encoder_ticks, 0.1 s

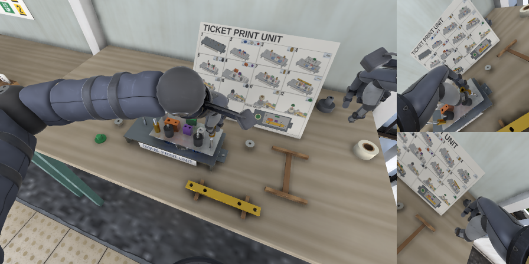R joints 115 84 -99 127 72 -79 54, 470 -370 1052, 0 0 -100, 98 -18 0, 19, tips 15 23 125, 15 71 126, 6 43 74, -10 41 66, -21 39 60. L joints 82 22 -78 121 51 -87 66, 461 -48 1000, 5 0 -100, -87 49 -4, 5, tips 15 -35 124, 24 -51 125, 6 -60 126, -10 -43 56, -22 -42 51. Torso joints 666. Base. Head 0 50. Camera 139 -12 1374, 64 1 -77, 0 -100 -1
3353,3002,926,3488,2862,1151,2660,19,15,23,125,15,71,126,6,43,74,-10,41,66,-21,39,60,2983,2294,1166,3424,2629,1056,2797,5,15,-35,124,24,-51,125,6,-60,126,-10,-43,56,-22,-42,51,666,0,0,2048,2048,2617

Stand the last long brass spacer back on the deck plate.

3353,3002,926,3488,2862,1151,2660,18,16,23,125,15,70,126,6,44,75,-10,41,65,-21,39,60,2976,2295,1158,3427,2614,1060,2800,0,17,-54,117,22,-45,122,6,-47,120,-10,-43,56,-21,-42,51,666,0,0,2048,2048,2617
